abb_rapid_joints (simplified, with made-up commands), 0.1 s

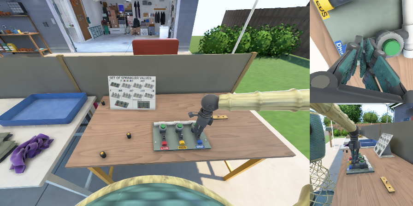R joints 131 61 40 135 -85 -68 6, 518 -278 102, -1 0 -100, 85 -52 -1, 7. Torso joints 608. Base. Head 0 41. Camera 134 -1 665, 76 -1 -65, -1 -100 0
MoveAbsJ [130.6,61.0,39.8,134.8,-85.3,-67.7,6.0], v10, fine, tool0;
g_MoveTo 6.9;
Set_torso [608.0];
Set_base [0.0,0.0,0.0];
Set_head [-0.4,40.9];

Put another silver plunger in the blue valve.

MoveAbsJ [130.4,61.3,39.3,134.9,-86.0,-67.6,6.0], v40, fine, tool0;
g_MoveTo 4.6;
